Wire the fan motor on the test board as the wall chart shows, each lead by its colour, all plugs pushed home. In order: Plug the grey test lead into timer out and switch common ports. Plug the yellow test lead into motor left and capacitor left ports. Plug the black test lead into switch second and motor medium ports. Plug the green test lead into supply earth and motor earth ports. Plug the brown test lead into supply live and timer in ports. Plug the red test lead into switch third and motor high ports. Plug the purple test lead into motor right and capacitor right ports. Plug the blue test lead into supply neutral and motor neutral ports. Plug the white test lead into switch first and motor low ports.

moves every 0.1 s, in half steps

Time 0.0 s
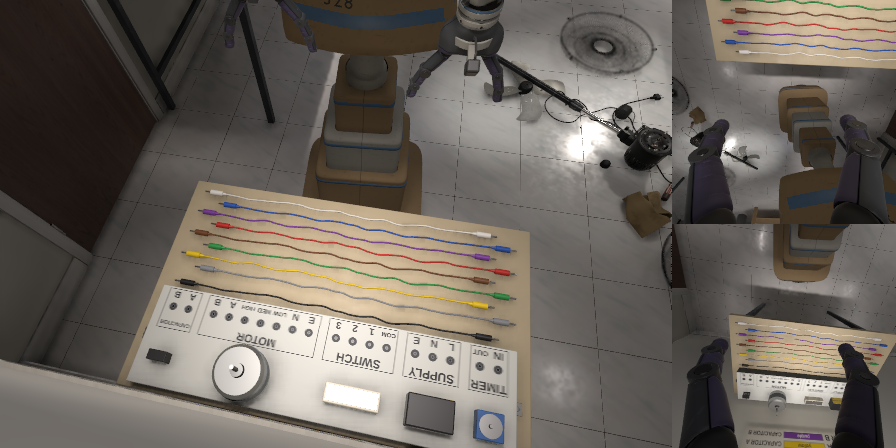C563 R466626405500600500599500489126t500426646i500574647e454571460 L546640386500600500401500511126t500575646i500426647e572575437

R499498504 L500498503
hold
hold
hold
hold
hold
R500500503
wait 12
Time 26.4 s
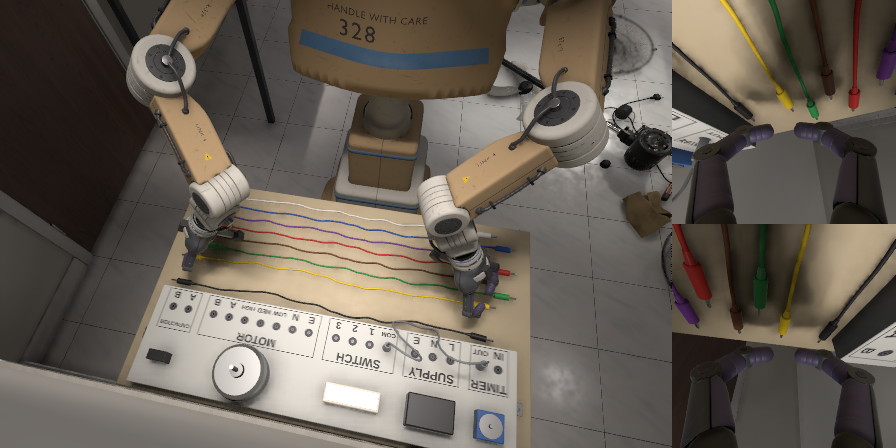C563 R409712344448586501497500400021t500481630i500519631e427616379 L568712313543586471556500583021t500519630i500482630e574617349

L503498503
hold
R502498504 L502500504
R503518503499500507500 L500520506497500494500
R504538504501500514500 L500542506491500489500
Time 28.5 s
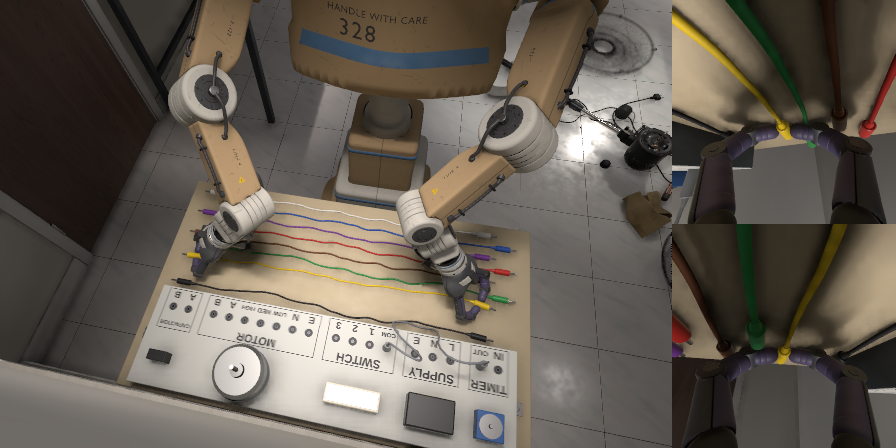C563 R409723345438579501497500400009t500486630i500512631e439630377 L568723314551579466556500583010t500514630i500488631e564630355

Rt500508495i500486491 Lt500487492i500520487
Rt500514490i500476482 L501500501t500481487i500528478
Rt500517488i500474480 Li500526480
Rt500518488i500473480 Lt500481487i500527480
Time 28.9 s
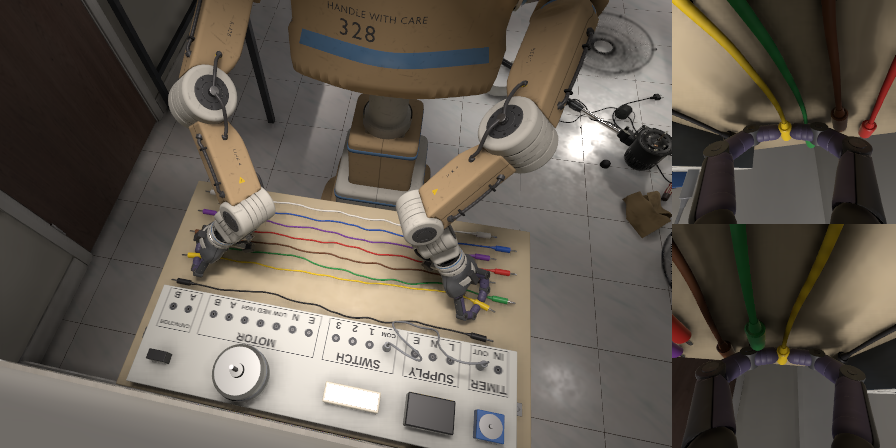C563 R409723345438579501497500400007t500487629i500511629e439630377 L568723314551579466556500583007t500514629i500490629e564630355

hold
hold
Rt500518487
hold
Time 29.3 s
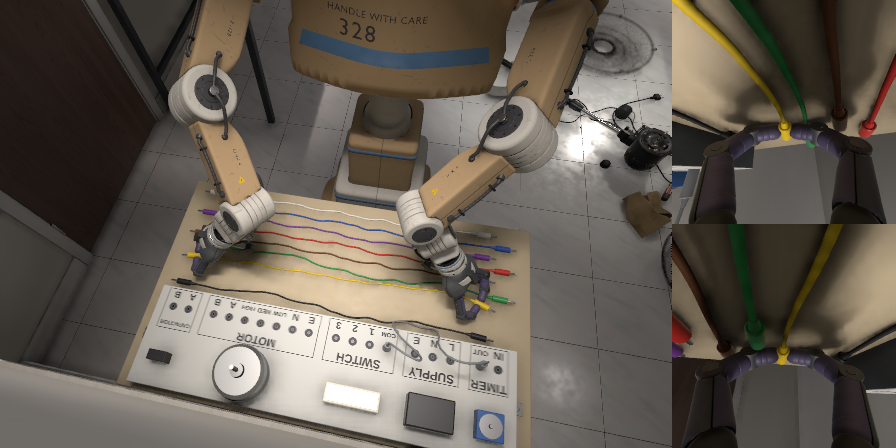C563 R409723345438579501497500400006t500487629i500510629e439630377 L568723314551579466556500583007t500514630i500490629e564630355

hold
R503486514498500496500 L503486514500500506500
R513456536495500485500 L504456537505498515500
R520432554496498475500t500516489i500476483e389426525 L503430555508500524500t500480486i500528479e580418457
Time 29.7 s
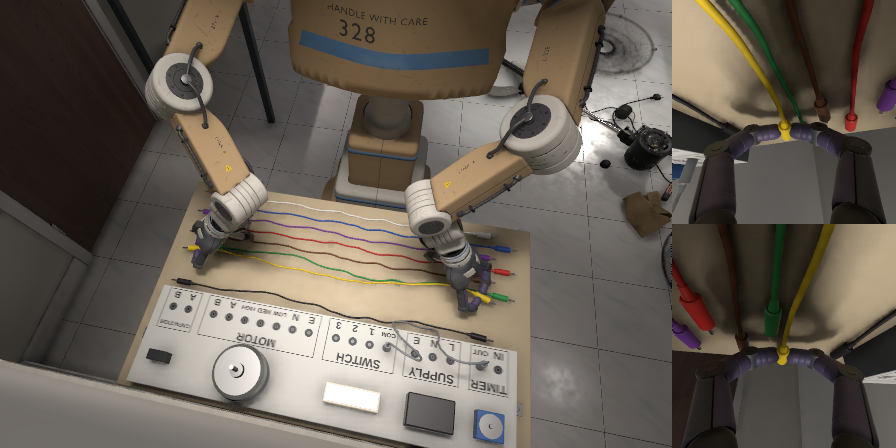C563 R411718349445583499498498400006t500487629i500510630e431624378 L568718319545583468555502583007t500513630i500490630e570625351

R528438570499484466500t500518487i500474480e380432547 L503436571514512529500e586410466
R534454578501472460500 L503454582520524532500e591426478
R540456575495476455500 L497456582518518539500e607442487
R542450558487490452500 L486452568512506546500
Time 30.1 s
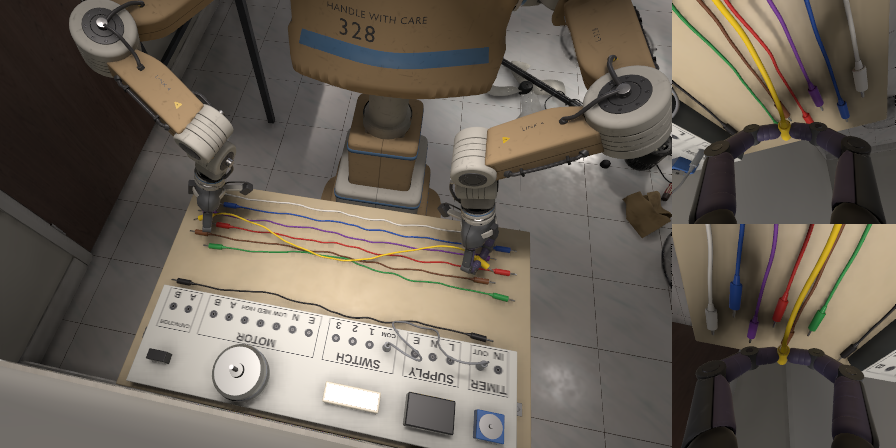C563 R419708364472595490512493401006t500487629i500510630e406611391 L566708335518594472564510576007t500513630i500490630e590609346

R538446530480506451500 L475448539505490551500
R533444503477520454500 L467444513502476551500
R528442482479528456500 L462442494503468549500
R526442469480530457500 L458444483503466549500
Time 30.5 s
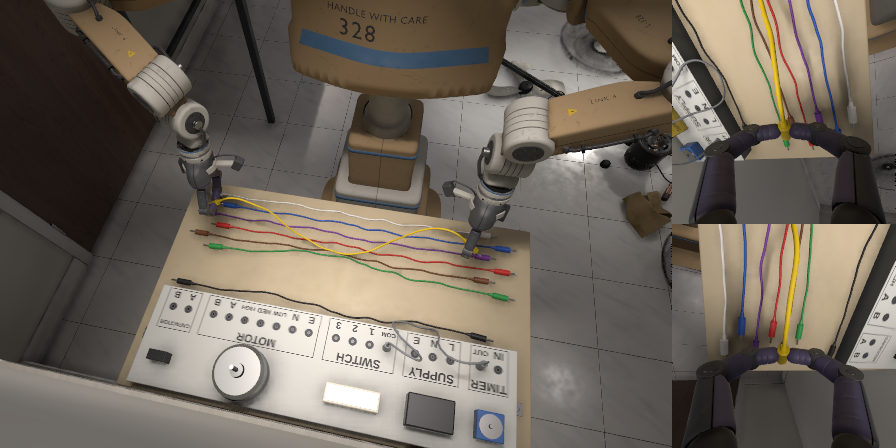C563 R426697363501597476492476403006t500487629i500510630e390607411 L558696337488596474542529586007t500513630i500490630e611603349

R525440461480532457500 L452442475505464551500
R527440457481532458500 L449440472505466548500
R531440449481530458500 L441440467506466546500
R536438443483530457500t500516488i500475482 L431438466506466546500
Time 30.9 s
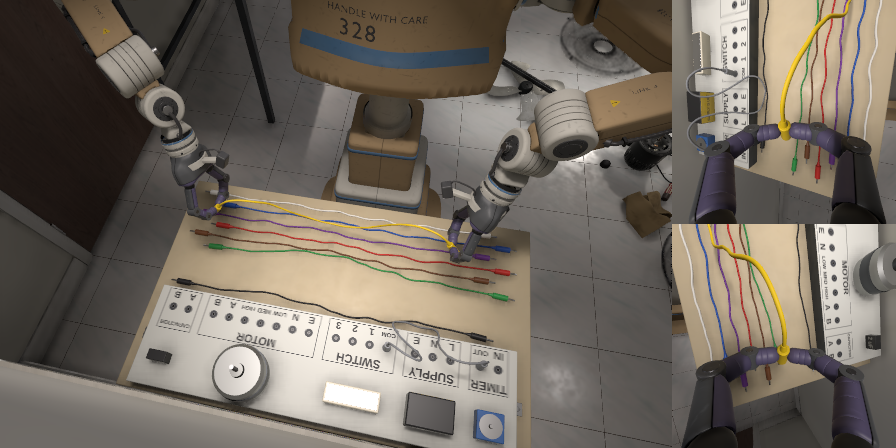C563 R433684352523589460462471412006t500487629i500510630e386606422 L545684330463588470506534594007t500513630i500489630e622603353

R536448449487526464500t500518487i500473479 L432448473504474539500e510544501
R538456456489520471500 L437456480504480531500e499596499
R538462462491516475500t500517488i500475481 L446462482504482528500e480624504
R544462462491516475500t500514491i500479486 L440462482504480528500t500482487i500526480e458636507
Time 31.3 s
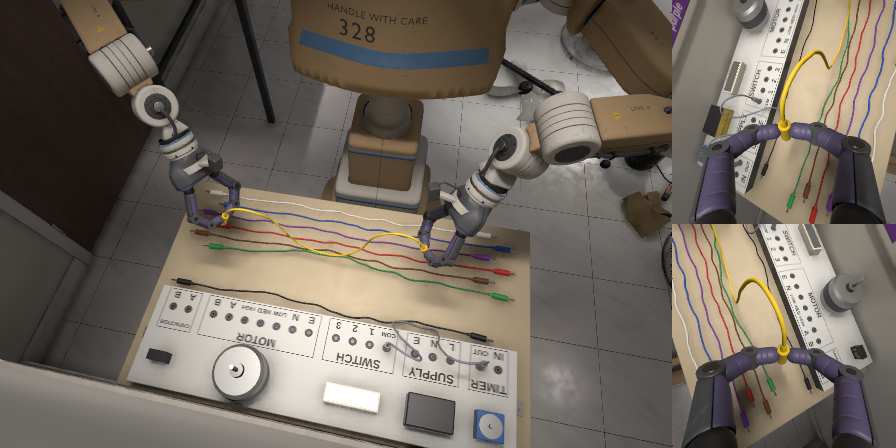C563 R441675342535579450443476422007t500487630i500511630e386607422 L530674324448578466483530594007t500513630i500490630e621620353

R552460458489518471500t500510493i500484490 L424462484505478532500t500480485i500528477e425638513
R558462458490520469500t500508494i500487492 L419464487505476532500e409620519
R553470467493516475500t500511493i500484490e509524476 L430472493504480525500e420580519
R549474474494512480500t500509494i500487492e511556480 L442478498504486520500e438548514
